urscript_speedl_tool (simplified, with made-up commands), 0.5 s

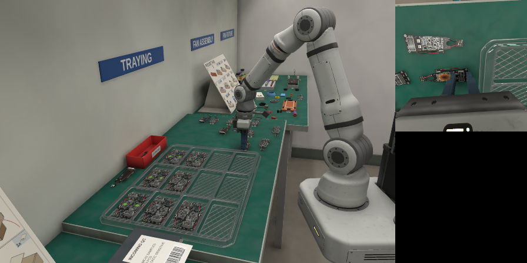R 177 517 1189, 0 100 -1, -27 -1 -96, 25. Base. Camera 1410, -1 35 94, 100 3 0

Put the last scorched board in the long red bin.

speedl(in_tool([0.001, 0.001, 0.001, 0.00, 0.00, 0.00]), a=5)
rq_move(235)
set_base([0.000, 0.000, 0.000])
